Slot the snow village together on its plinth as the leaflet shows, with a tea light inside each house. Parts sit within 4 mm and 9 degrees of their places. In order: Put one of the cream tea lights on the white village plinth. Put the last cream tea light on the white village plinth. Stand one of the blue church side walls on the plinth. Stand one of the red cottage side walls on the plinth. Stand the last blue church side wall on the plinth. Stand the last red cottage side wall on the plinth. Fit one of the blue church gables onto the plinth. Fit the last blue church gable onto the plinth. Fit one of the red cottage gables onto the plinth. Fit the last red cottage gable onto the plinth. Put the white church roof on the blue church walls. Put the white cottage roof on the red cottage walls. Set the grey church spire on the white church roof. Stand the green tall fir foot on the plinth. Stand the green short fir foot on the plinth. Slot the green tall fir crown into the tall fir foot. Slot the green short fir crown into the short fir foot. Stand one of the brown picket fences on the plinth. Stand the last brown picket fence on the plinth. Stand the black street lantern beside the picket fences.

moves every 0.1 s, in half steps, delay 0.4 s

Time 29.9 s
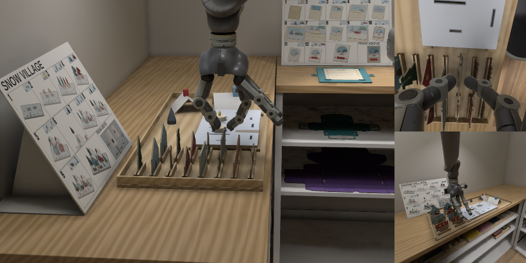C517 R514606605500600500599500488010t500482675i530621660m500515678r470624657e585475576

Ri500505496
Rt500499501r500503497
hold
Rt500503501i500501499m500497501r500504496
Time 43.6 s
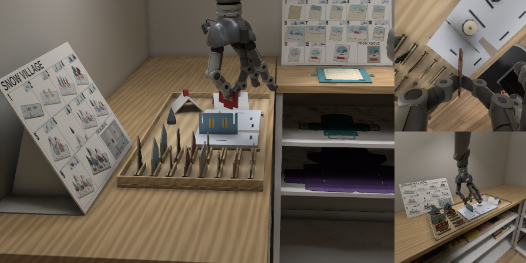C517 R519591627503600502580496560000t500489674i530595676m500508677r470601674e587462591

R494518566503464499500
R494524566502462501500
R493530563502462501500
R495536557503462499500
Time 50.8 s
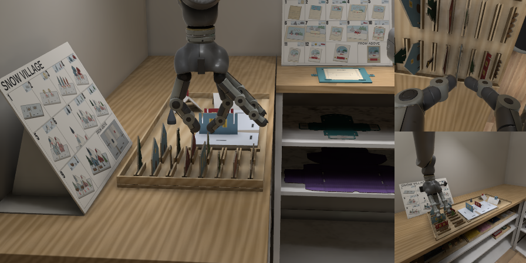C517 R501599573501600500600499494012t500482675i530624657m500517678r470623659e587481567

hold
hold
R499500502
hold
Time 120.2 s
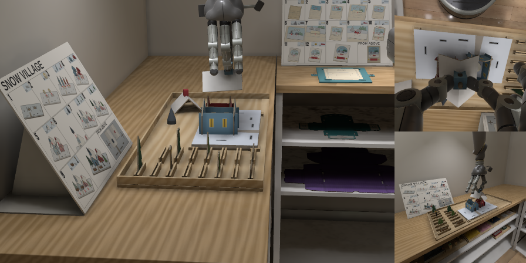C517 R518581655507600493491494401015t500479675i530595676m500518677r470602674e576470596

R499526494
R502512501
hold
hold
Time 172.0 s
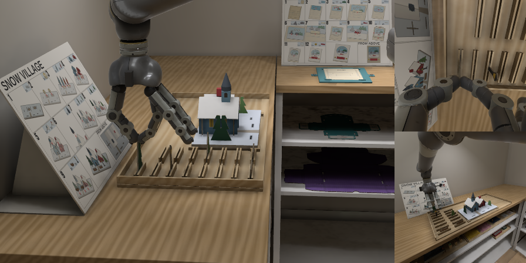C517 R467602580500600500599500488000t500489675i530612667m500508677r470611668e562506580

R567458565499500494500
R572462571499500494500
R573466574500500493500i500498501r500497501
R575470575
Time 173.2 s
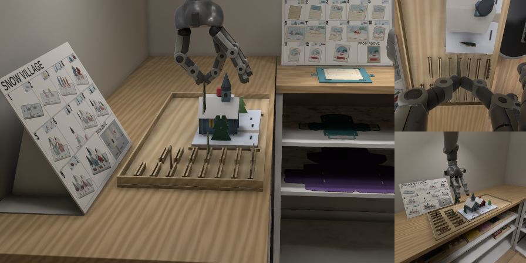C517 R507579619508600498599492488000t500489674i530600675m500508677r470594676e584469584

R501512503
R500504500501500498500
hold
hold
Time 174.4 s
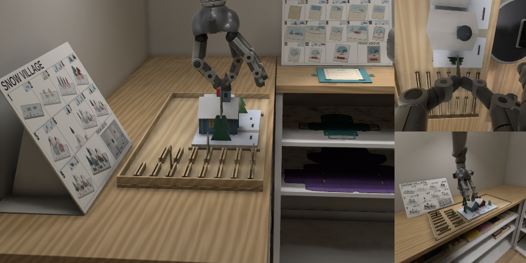C517 R513586625509600499599491488000t500489674i530600675m500508677r470594676e583469584

R500522500
R500518500
R500520500
R500526500
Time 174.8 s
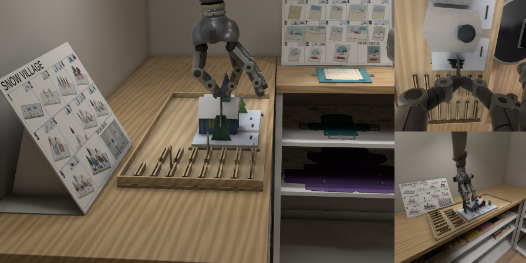C517 R513592625509600499599491488000t500489674i530600675m500508677r470594676e581473584

R500528500
R500526500
R502518501
R502512501
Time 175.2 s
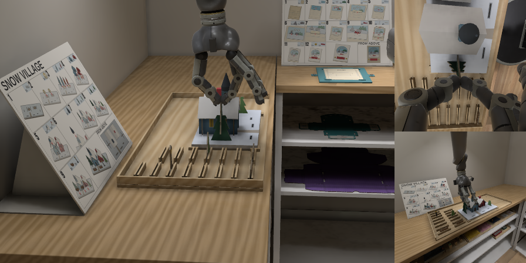C517 R513597625509600499599491488000t500489674i530600675m500508677r470594676e579475583

hold
hold
Rt500520490i500499500m500468482
Rt500507497m500488495
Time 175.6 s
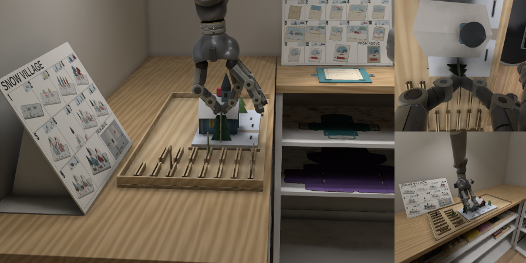C517 R513601625509600499599491488000t500489674i530600675m500508677r470594676e577477583

R500500500t500499500i500501500m500501500
Rt500498500i500501500m500502500
Rt500497500m500502500
Rt500496500m500503500
Rt500496500i500503498m500504500r500504498
Ri500506497r500507497
Ri500513492m500503500r500515492
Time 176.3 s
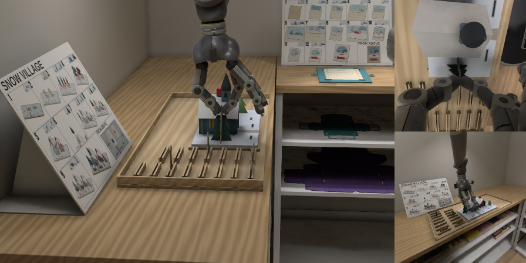C517 R513601625509600499599491488001t500487675i530600675m500511678r470594676e577477583

Rt500498501i500513492m500502500r500521488
Rm500502500r500519488
Ri500506495r500514490
R500498500i500511491r500508493
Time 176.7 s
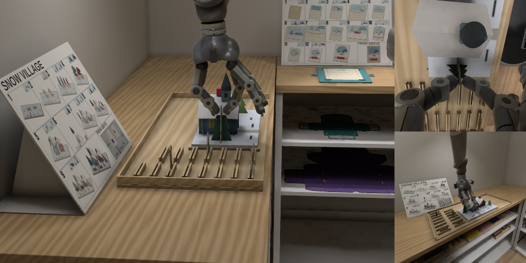C517 R513601625509600499599491488008t500483675i530605672m500514678r470599674e577477583

hold
Rr500503497
hold
Ri500501499
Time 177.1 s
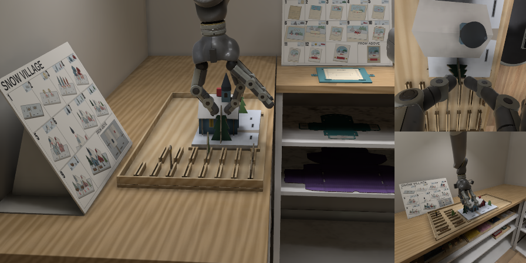C517 R513601625509600499599491488012t500482676i530615665m500516678r470620661e577477583

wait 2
R500490500i500502498e503498495
R499480497i500502498e509492494
R496470485501500503500e517486492
R490466472499500504500
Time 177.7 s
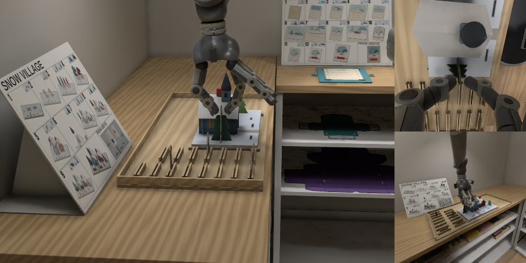C517 R513601625509600499599491488012t500481676i530623658m500517678r470624657e577477583

R482474449499500504500i500503497
R474490431501500506500
R473508426503500507500
R477520431501500506500
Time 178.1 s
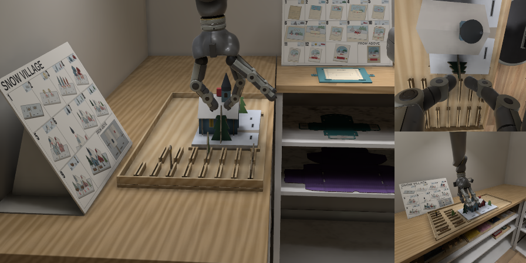C517 R512596623507600499599493488012t500481676i530623659m500517678r470624657e580474581

R482530449501500506500
R487536469499500504500
R496532485499500504500
R499522497
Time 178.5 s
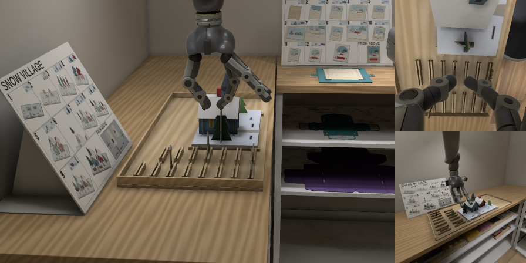C517 R507595609503600500599497488012t500481676i530623659m500517678r470624657e584476575

R500510500
hold
R500500500
hold
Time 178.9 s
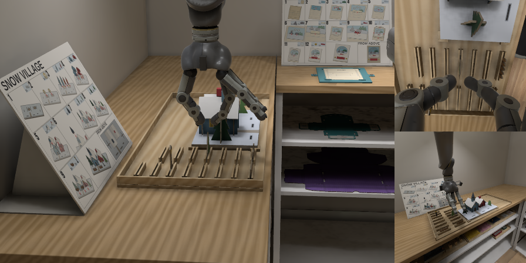C517 R505602603500600500599500488012t500481676i530623659m500517678r470624657e583480572

Ri500502498
R500506500t500504499i500501499m500495498r500499501
R500516500t500501500i500502498m500498500r500501500
R500524500t500505499i500502498m500493498r500498502
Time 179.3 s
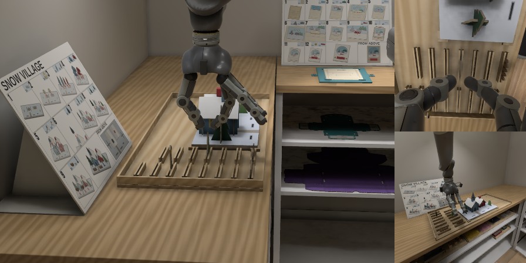C517 R505603603500600500599500488012t500481676i530623659m500517678r470624657e582480572

R500526500t500500501i500503497m500501501r500501500
R500522500i500505496
R500516500
Rt500499500i500504497
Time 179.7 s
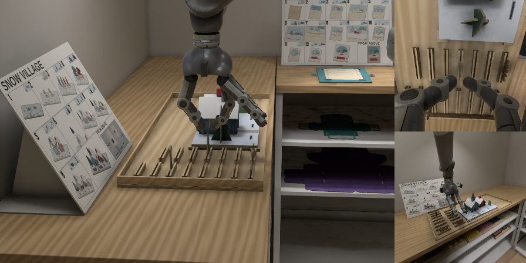C517 R505605602500600500599500488008t500483675i530621660m500514677r470625657e581482572

Ri500501499
hold
hold
Rt500505500m500496500
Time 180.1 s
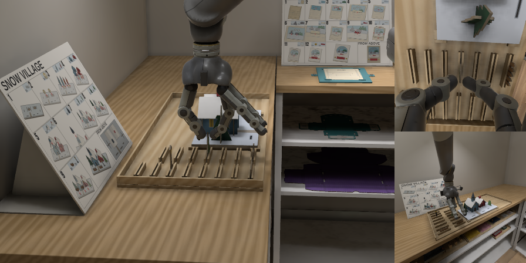C517 R505610602500600500599500488008t500483676i530625657m500514678r470625657e580484572

hold
Rt500505500m500496500
Rt500505500m500496500
R500494500t500501500m500499500
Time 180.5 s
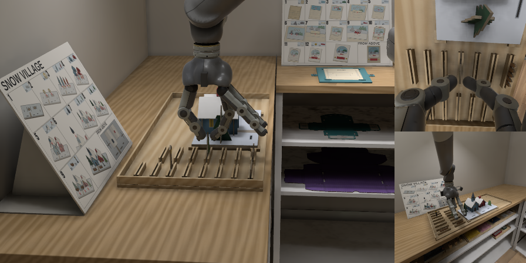C517 R505610602500600500599500488008t500483676i530623659m500515678r470625657e580484572

R500484500t500510495i500499500m500484492r500496503
R502468501t500520489i500496503m500468482r500493506
R502450501t500528483i500493505m500459472r500493506
R501432506498500499500i500494505m500460474r500492506
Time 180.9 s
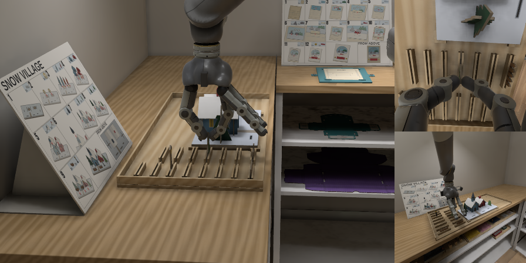C517 R505609602500600500599500488000t500488676i530623659m500511678r470625657e580484572

R504418515499500497500t500526485i500496503m500460474r500492506
R508412527i500498502r500492506
R511410541501500496500i500498501r500492505
R514416553r500492505
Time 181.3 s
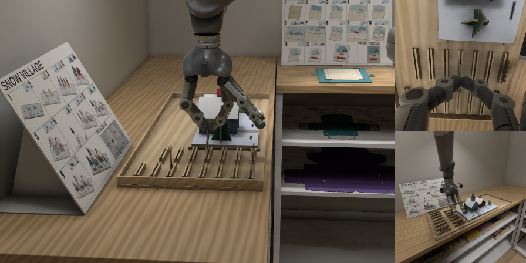C517 R505601603500600500599500488000t500490675i530613667m500509677r470619662e584478574

R517424567499500497500i500498501r500492505
R522436581499500497500i500495503r500492505e510468536
R524446589501500496500i500495503r500492504e502476536
R524458592501500496500e498480538
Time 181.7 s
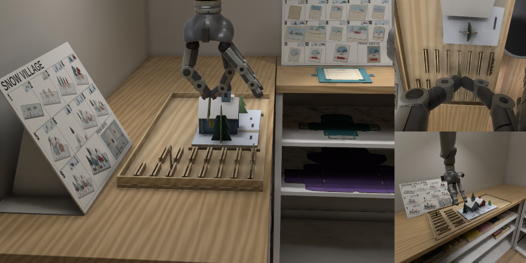C517 R507581610501600500599499488000t500490674i530608670m500510677r470608669e589467580

R525466595499500497500i500497502
R527474598499500497500i500497501r500497501
R528480601501500496500
R526488600
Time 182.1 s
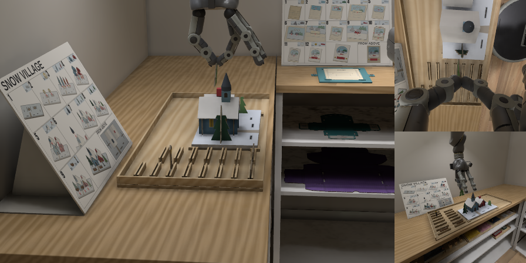C517 R512568627503600500599497488000t500490674i530604672m500510677r470599675e591461588

R526496600499500497500t500525486i500496502m500459473
R529508600
R527520598502500497500i500495502
R526536590502500497500
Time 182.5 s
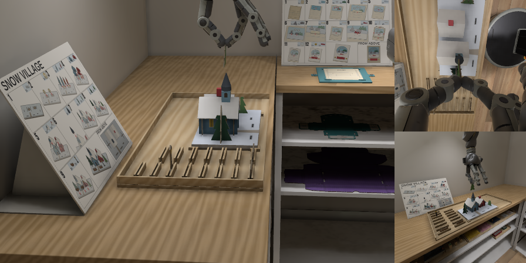C517 R518563649505600499599494488000t500490674i530601674m500510677r470595676e588458597

R521556580
R518572566501502498500
R512580547
R506578526501500498500
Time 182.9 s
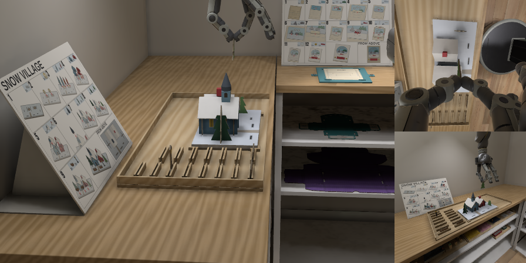C517 R524565671508600499599492489000t500490674i530596676m500509677r470595676e581460607

R504568512
R502552504
R502536501
R500522500500500500500
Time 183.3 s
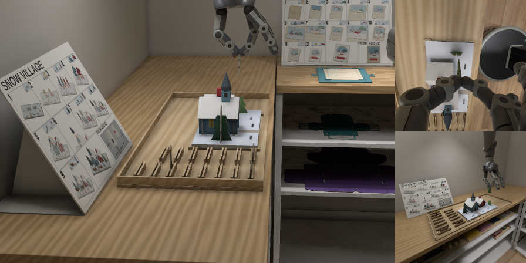C517 R527582684509600498599491488000t500490674i530595676m500509677r470595676e570469613

R500508500
hold
hold
R498504499
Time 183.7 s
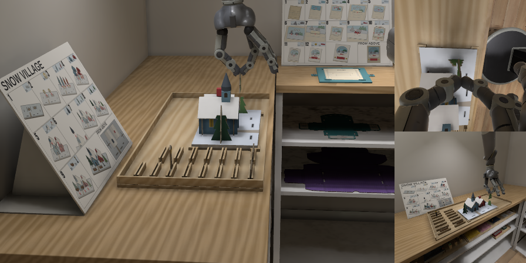C517 R528592685510600499599490488000t500490674i530595676m500509677r470595676e567473614

R496510499
R497512501
R499514502
R500516500
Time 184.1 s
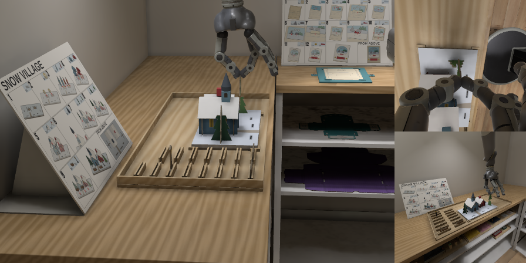C517 R528593685510600498599490488000t500490674i530595676m500509677r470595676e566473614

R500518500502502501500
R500520500
R500520500500500500500
R500518500
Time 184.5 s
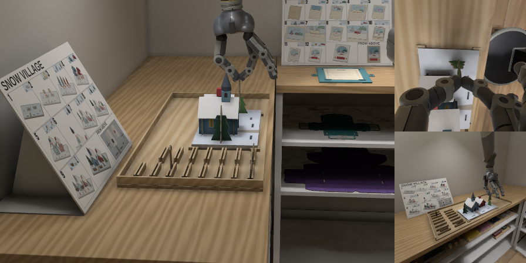C517 R527596685510599498599490488000t500490674i530595676m500509677r470595676e565475615

R500516500
R501516498
R500518500
R500518500
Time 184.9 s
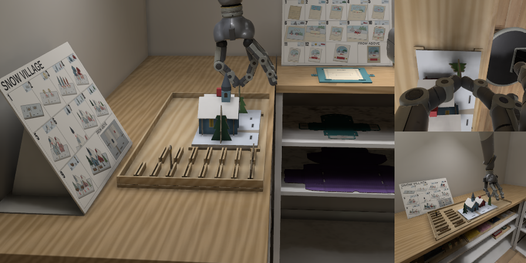C517 R527600685510600499599490488000t500490674i530595676m500509677r470595676e563478615

R500518500
R500514500
R500510500
hold
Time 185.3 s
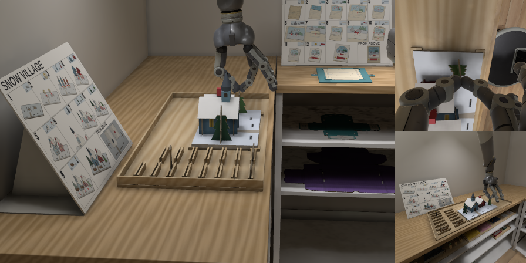C517 R527604685510600499599490488000t500490674i530595676m500509677r470595676e562480615

hold
Rt500513494m500478489
R500502500t500501500m500499500
Rt500499500m500501500
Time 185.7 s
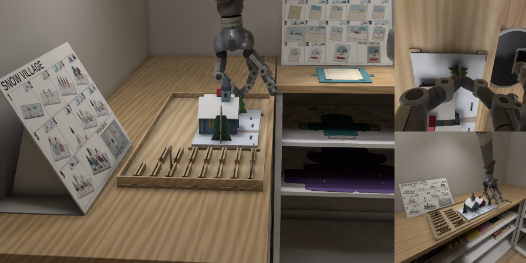C517 R527606685510600499599490488000t500490674i530595676m500509677r470595676e561481616

Rt500498500m500502500
Rt500497499m500503500
Rt500496499m500503500
Rm500504500
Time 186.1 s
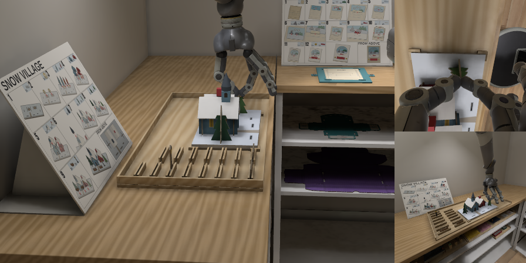C517 R527606685510600499599490488000t500489675i530595676m500510677r470595676e561481616

hold
Ri500502499r500502499
Rt500498501i500515492m500501501r500515492
Rt500497501i500520489m500501501r500517491
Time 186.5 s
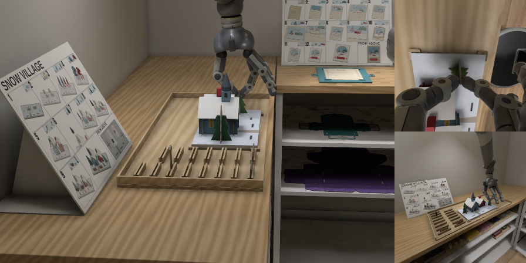C517 R527606685510600499599490488005t500485674i530595676m500513676r470595676e561481616

R500498500i500520488r500516490
Rt500498501i500515489r500515489
Ri500510492r500513490
hold
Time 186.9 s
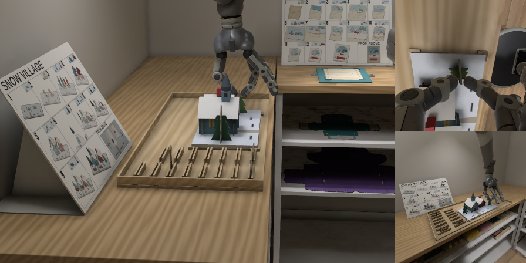C517 R527606685510600499599490488010t500483675i530607670m500516678r470607670e561481616

Ri500504497r500505496
hold
R500494500e500500493
R500482500i500502498
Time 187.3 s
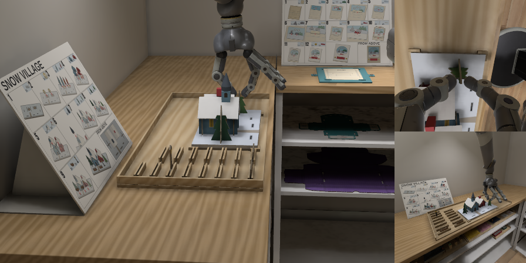C517 R527606685510600499599490488012t500481676i530623658m500516678r470622659e561481616

R501466498
R501452496
R502438487501500503500
R501426474
R503424456
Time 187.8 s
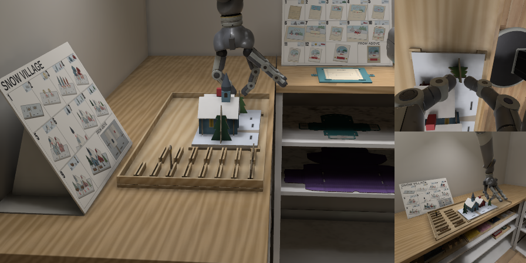C517 R527604685510600499599490488012t500481676i530623659m500516678r470624657e562479614

R504434435499500502500
R501452416
R505472404500500500500
R504492401502500501500
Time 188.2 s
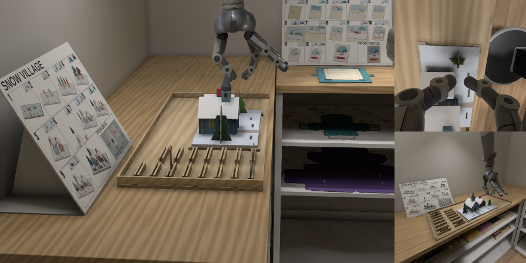C517 R527589681508600499599492488012t500481676i530623659m500516678r470624657e571469609

R503506400
R504516399499498502500
R503522400
R504526401499500502500e530506453
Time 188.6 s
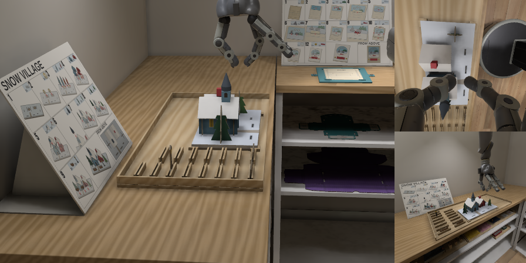C517 R528580662506600500599494487012t500481676i530623659m500516678r470624657e584461598

R503530403
R503534403501500503500
R504536406
R505538407498500503500
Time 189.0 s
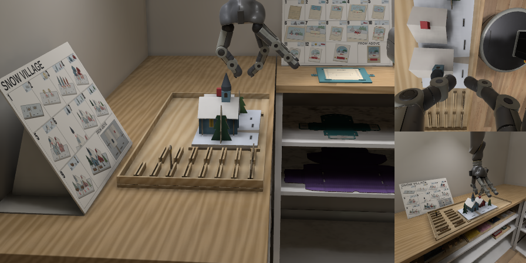C517 R529584640504600500599496488012t500481676i530623659m500516678r470624657e591461587

R504542409498500503500
R503548415
R503554425501498503500
R503554442
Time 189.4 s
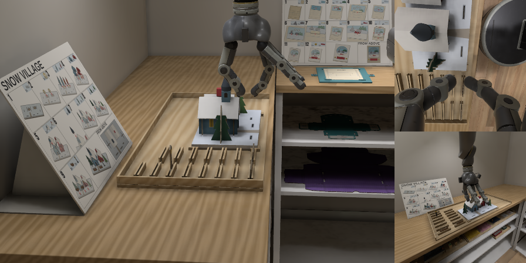C517 R530591618503600500599497488012t500481676i530623659m500516678r470624657e597464578

R503550461
R499542480499500502500
R500530493
R501516498
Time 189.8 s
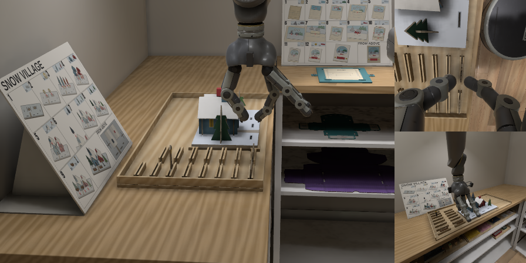C517 R530603601501600501599499488012t500481676i530623659m500516678r470624657e598470569

R500506500
R500502500499500502500
R500500500
hold
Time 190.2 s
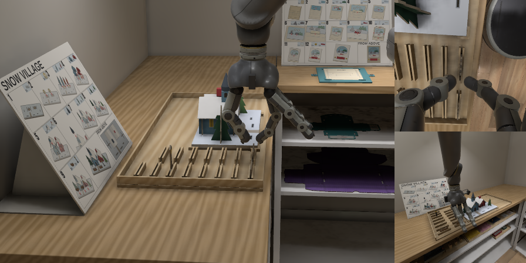C517 R530611597500600501599500488012t500481676i530623659m500516678r470624657e596474567

R500502500t500502499i500502498m500498499
R500510500t500506498i500499500m500491497r500496503
R502518501t500502499i500502498m500497499r500501500
R502524501t500506498i500500499m500491497r500496503
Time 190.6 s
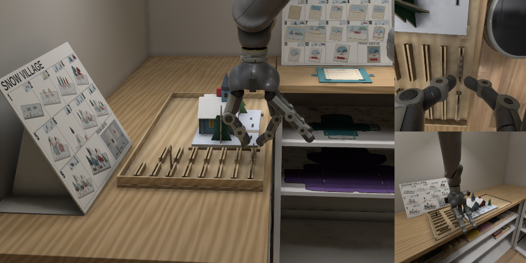C517 R530611596500600500599500488012t500481676i530623659m500516678r470624657e596473568

R500522500t500498501i500505495m500504502r500503498
R500516500t500502500i500504497m500498500r500500501
R500510500t500497502i500508493m500506503r500503498
Ri500505496
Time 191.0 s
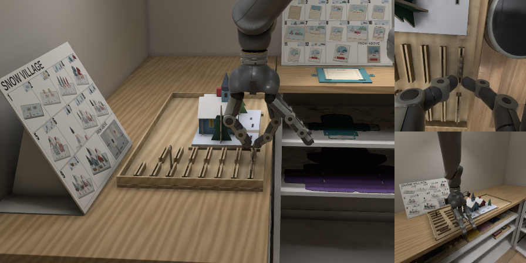C517 R530614596500600500599500488004t500484675i530620661m500511676r470622659e594475567

Rt500498501i500502498m500504501
R500500500m500501500
hold
Rt500505500m500495500
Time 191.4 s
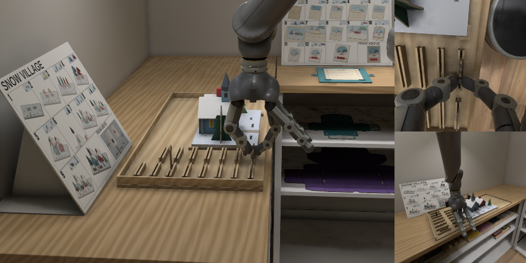C517 R530617596500600500599500488005t500484675i530624658m500513677r470624657e592477567

hold
Rt500505500m500495500
Rt500505500m500495500
R500494500t500510496i500497502m500485493r500499500
R500486500t500520489i500493506m500469482r500496503
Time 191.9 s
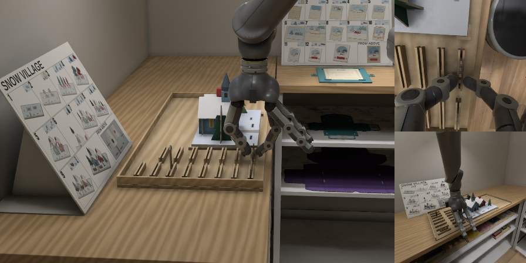C517 R530618596500600500599500488005t500485676i530624657m500513678r470624658e592477567

R501474503t500527483i500492506m500458471r500493506
R500460507498500499500i500492506r500493505
R500454524t500527485i500492506m500458472r500494504
R501458549497500498500t500526485i500492505r500495504e500476524
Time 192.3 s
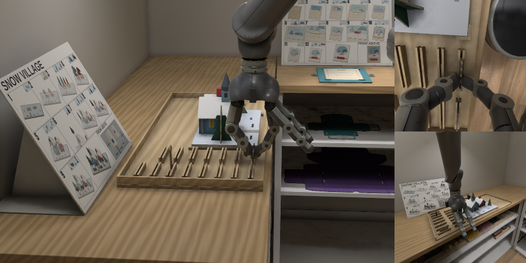C517 R530617596500600500599500488000t500489676i530622659m500510678r470621660e593476567

R502470572495500497500i500492505r500492505
R502482586495500497500i500492505
R501496590497500498500i500492505r500495503
R501506583497500498500i500492505r500495502
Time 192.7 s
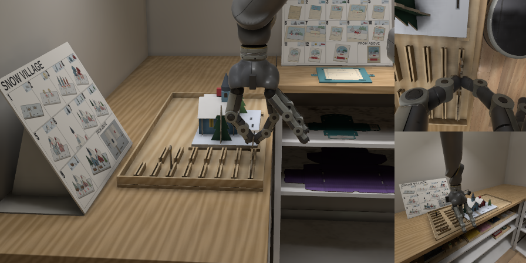C517 R531608600500600499599500488000t500490675i530613666m500509677r470611668e595470571

R501518566i500491504r500496502
R501530544499500497500r500496502
R502532526499500497500i500495502r500495502
R500524510
